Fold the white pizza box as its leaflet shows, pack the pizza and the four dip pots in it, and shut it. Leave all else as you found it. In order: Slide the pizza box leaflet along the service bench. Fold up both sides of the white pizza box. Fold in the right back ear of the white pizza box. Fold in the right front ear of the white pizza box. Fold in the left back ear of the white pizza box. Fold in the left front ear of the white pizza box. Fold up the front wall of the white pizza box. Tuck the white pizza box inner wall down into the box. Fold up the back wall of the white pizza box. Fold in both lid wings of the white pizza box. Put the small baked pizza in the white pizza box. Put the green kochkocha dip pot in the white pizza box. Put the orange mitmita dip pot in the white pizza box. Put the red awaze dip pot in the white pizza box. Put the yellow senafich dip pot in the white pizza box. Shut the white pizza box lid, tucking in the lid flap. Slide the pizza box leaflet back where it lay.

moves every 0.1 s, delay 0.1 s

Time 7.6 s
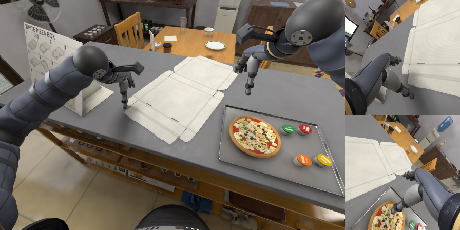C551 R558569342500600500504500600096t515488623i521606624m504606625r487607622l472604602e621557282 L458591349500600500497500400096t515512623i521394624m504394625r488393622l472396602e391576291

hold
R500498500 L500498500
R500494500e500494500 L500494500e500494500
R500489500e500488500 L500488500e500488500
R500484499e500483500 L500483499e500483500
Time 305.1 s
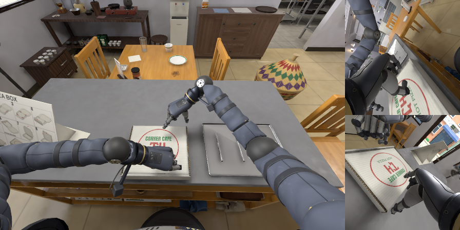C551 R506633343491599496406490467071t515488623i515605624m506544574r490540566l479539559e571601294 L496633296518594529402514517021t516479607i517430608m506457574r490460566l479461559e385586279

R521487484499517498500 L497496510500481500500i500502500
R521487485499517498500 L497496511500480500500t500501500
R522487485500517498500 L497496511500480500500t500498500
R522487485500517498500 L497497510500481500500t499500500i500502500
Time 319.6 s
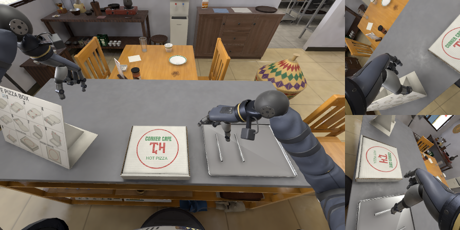C551 R539612320500600500417500556071t515488623i515606623m506544574r490540566l479539559e611605263 L411583343490592462476461411049t515497624i515410625m506457574r490460566l479461559e376565278

hold
hold
hold
hold
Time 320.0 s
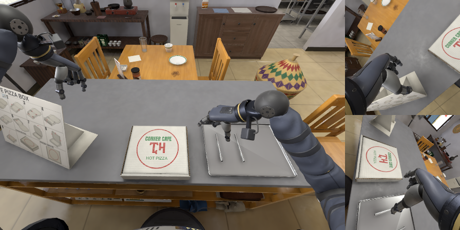C551 R539612320500600500417500556071t515488623i515606623m506544574r490540566l479539559e611605263 L411583343489592462476461411049t515497624i515410625m506457574r490460566l479461559e376565278

hold
hold
hold
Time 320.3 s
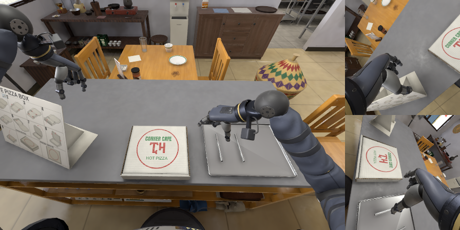C551 R539612320500600500417500556071t515488623i515606623m506544574r490540566l479539559e611605263 L411583343490592462476461411049t515497624i515410625m506457574r490460566l479461559e376565278

hold
hold
hold
hold
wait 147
done
